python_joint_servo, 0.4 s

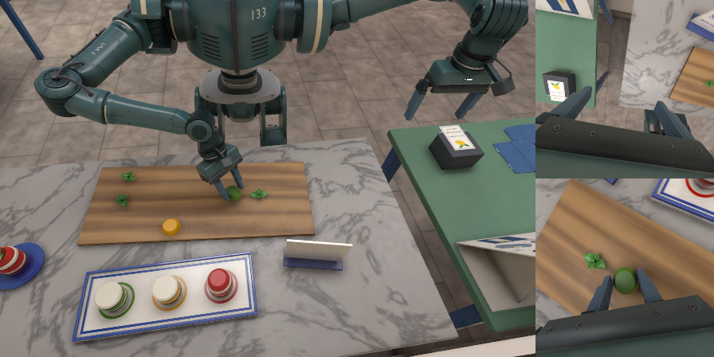R joints 86 32 -103 115 -118 60 48, 430 -23 909, 30 29 -91, 69 -72 -1, 44. L joints -18 114 29 94 114 -97 15, 400 448 1149, 0 0 -100, 0 -100 0, 110. Torso joints 412. Base. Camera 870 27 1585, -57 6 -82, 6 100 3
right.servo_j([1.504, 0.550, -1.799, 2.009, -2.054, 1.044, 0.842])
right.gripper.move(0.044)
left.servo_j([-0.311, 1.994, 0.505, 1.637, 1.986, -1.696, 0.264])
left.gripper.move(0.110)
torso.move(0.412)
base.move(0.000, 0.000, 0.000)

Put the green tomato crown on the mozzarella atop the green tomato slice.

right.servo_j([1.566, 0.591, -1.748, 2.014, -1.957, 1.090, 0.813])
right.gripper.move(0.043)
